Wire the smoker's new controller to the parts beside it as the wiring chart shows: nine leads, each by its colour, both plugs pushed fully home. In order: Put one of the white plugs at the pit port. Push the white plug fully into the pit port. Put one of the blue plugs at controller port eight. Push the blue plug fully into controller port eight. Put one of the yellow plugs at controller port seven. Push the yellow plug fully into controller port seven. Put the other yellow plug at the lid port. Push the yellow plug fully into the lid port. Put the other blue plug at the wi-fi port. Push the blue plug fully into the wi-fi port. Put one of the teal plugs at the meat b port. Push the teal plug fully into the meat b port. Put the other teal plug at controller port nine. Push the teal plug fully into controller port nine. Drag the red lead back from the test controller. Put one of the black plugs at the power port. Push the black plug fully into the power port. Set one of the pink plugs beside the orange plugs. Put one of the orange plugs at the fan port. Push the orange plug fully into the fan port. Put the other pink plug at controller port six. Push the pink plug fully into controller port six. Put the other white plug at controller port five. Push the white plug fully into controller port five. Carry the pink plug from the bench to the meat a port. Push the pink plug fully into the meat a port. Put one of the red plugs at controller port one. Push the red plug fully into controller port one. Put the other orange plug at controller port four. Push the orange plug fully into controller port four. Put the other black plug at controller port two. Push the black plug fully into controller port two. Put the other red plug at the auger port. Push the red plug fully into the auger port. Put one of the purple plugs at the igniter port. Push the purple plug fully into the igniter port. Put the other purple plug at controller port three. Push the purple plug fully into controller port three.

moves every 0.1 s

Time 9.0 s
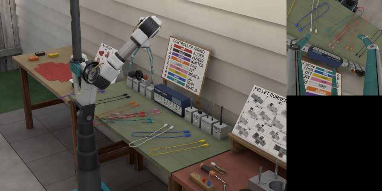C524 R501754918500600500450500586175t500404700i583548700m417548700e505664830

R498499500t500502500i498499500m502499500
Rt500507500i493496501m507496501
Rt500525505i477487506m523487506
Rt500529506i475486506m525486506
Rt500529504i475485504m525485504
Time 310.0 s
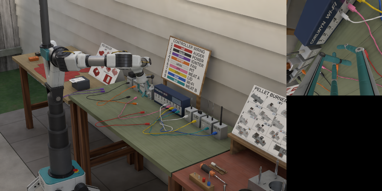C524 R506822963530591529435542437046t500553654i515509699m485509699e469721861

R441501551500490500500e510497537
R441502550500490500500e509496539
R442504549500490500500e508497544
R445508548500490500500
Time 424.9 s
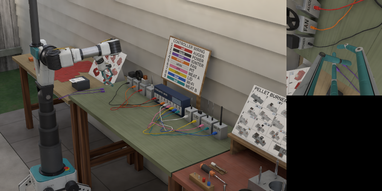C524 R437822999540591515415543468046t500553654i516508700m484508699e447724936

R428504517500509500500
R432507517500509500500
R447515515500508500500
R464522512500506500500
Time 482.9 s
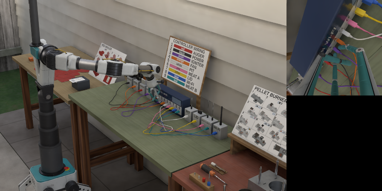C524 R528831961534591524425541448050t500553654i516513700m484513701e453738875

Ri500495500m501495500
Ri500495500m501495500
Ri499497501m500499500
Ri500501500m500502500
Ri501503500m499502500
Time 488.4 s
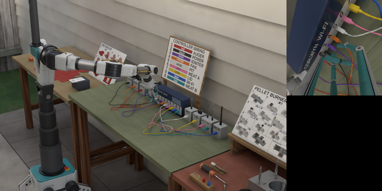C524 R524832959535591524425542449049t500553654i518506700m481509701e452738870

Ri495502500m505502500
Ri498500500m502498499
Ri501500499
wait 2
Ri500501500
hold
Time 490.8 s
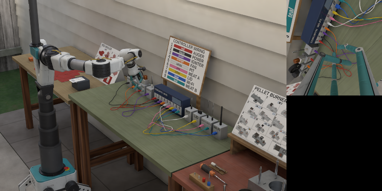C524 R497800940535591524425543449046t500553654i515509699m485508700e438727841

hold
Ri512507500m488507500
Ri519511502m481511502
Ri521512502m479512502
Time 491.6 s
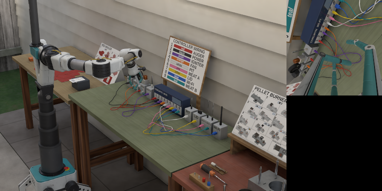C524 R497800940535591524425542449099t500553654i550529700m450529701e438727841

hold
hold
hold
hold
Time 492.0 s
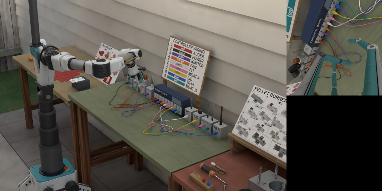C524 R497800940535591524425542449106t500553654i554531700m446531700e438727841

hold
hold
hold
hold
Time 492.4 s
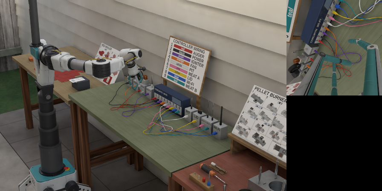C524 R497800940535591524425542449106t500553654i554531700m446531700e438727841

done
